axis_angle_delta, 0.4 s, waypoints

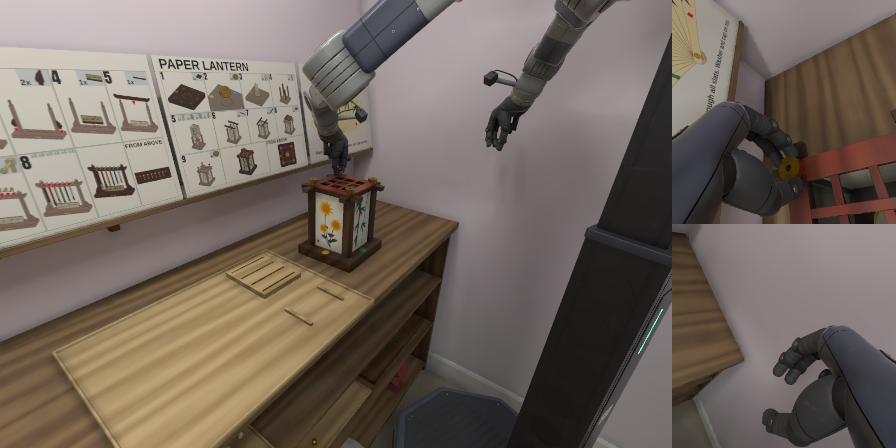R 303 -198 328, 0 0 -100, 83 -56 0, 34, tips 15 23 125, 24 71 126, 6 71 125, -10 40 67, -21 39 60. L 568 159 232, 0 1 -100, -62 78 1, 17, tips 16 -31 124, 24 -63 126, 6 -62 125, -10 -43 56, -22 -42 51. Base. Camera -256 693 498, 76 -49 -41, -53 -85 3

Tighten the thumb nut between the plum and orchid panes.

right position: 0.0 0.0 0.0; gripper: 3.4; thumb: 0.0 0.0 0.0; index: 0.0 0.0 0.0; middle: 0.0 0.0 0.0; ring: 0.0 0.1 -0.1; little: 0.0 0.0 0.0
left position: 0.0 -0.1 0.0; rotation: -0.02 0.00 -1.00 31.4; gripper: 0.2; thumb: 0.2 -1.9 -0.6; index: -0.2 1.2 -0.4; middle: 0.0 0.6 -0.2; ring: 0.0 0.0 0.0; little: 0.0 0.0 0.0
base: 0.0 0.0 0.0
